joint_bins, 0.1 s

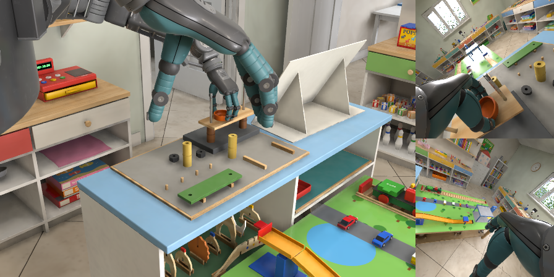R joints 36 124 -13 133 109 -58 34, 388 -361 485, 0 0 -100, 100 0 0, 96, tips 15 -12 123, 21 106 124, 4 106 125, -13 107 122. L joints 45 78 -66 79 123 -49 -70, 498 500 110, 0 0 -100, -65 76 0, 47, tips 15 -15 124, 24 -77 125, 7 -77 125, -10 -42 56. Torso joints 487. Base. Camera 351 -829 682, 7 89 -44, 100 -7 1

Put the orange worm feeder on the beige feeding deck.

128 128 128 128 128 128 128 255 128 128 128 128 128 128 128 128 128 128 128 128 127 128 128 128 128 129 128 86 128 128 128 128 128 128 128 128 128 128 128 128 128 128 128 128
